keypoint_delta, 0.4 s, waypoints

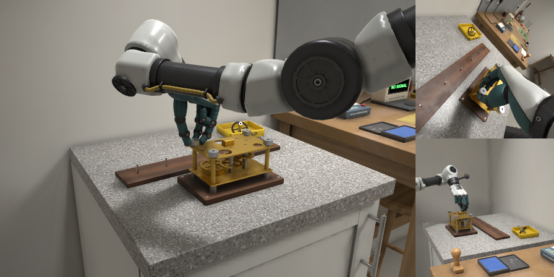R -28 253 737, 0 100 0, 73 0 68, 12, tips 18 33 125, 24 60 125, 5 61 125, -10 43 56, -22 41 51. Base. Camera 1227, 0 32 95, 100 0 0

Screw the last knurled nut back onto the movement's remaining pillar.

R502501500522499481480499516t500496500i500503500m500504500r500500500l501500501 B500500500
